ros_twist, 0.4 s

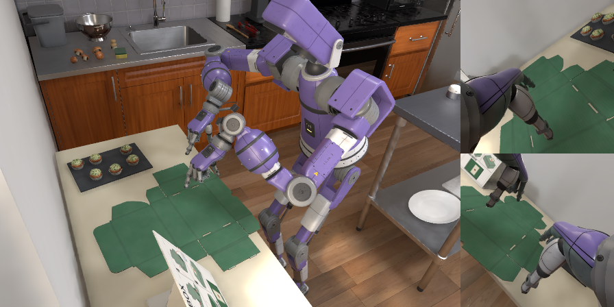R 420 -178 972, 8 5 -100, 97 22 9, 72, tips 15 -12 123, 15 106 124, 6 44 74, -10 40 66. L 505 -5 979, 0 0 -100, -100 0 0, 72, tips 15 12 123, 15 -106 124, 6 -44 74, -10 -40 67. Base. Camera 947 782 1772, -46 -65 -60, -84 54 5

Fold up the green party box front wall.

right_twist: {linear: {x: 0.000, y: 0.033, z: 0.005}, angular: {x: -0.05, y: 0.00, z: 0.09}}
right_gripper: {position: 0.071}
right_thumb: {thumb_x: 0.000, thumb_y: 0.000, thumb_z: 0.000}
right_index: {index_x: 0.000, index_y: 0.000, index_z: 0.000}
right_middle: {middle_x: 0.000, middle_y: 0.000, middle_z: 0.000}
right_ring: {ring_x: 0.000, ring_y: 0.000, ring_z: 0.000}
left_twist: {linear: {x: 0.000, y: 0.000, z: 0.000}, angular: {x: 0.00, y: 0.00, z: 0.00}}
left_gripper: {position: 0.071}
left_thumb: {thumb_x: 0.000, thumb_y: 0.000, thumb_z: 0.000}
left_index: {index_x: 0.000, index_y: 0.000, index_z: 0.000}
left_middle: {middle_x: 0.000, middle_y: 0.000, middle_z: 0.000}
left_ring: {ring_x: 0.000, ring_y: 0.000, ring_z: 0.000}
cmd_vel: {linear: {x: 0.000, y: 0.000}, angular: {z: 0.000}}
